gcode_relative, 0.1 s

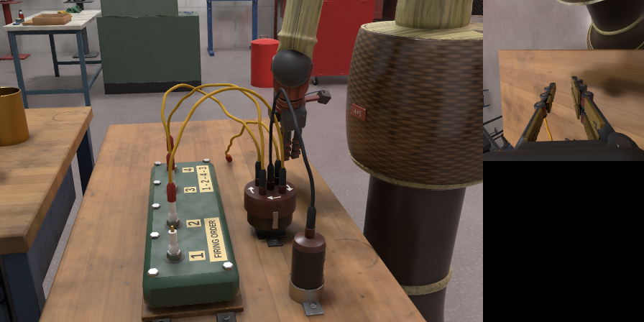R 337 -97 85, -22 -50 -84, 2 86 -52, 34. Base. Camera 803 908 512, -30 -87 -39, -95 32 0

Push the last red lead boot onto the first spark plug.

G91 G1 X7.0 Y-10.9 Z5.9 A1.3 B-3.0 C-7.9 S33.7
